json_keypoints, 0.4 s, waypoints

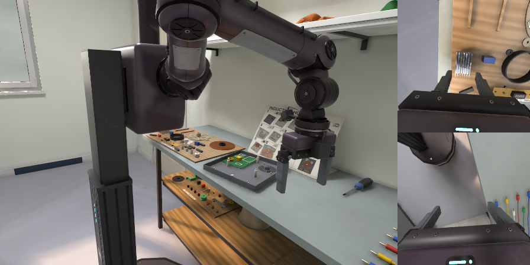R 201 -519 213, 0 0 -100, 97 -25 0, 110. L 411 661 67, 0 0 -100, 6 -100 0, 54. Base. Camera -277 -779 466, 55 79 -27, 83 -56 2
{"right": {"points": [200.8, -518.4, 333.4, 138.1, -502.8, 213.2, 264.0, -535.2, 213.6]}, "left": {"points": [410.0, 660.6, 186.5, 412.9, 623.8, 66.5, 408.3, 697.7, 66.6]}, "base": [0.0, 0.0, 0.000]}

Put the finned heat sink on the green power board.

{"right": {"points": [200.9, -517.8, 333.7, 138.2, -502.2, 213.5, 264.1, -534.6, 214.0]}, "left": {"points": [406.6, 661.8, 179.2, 409.2, 624.9, 59.2, 404.7, 698.8, 59.2]}, "base": [0.0, 0.1, 0.000]}
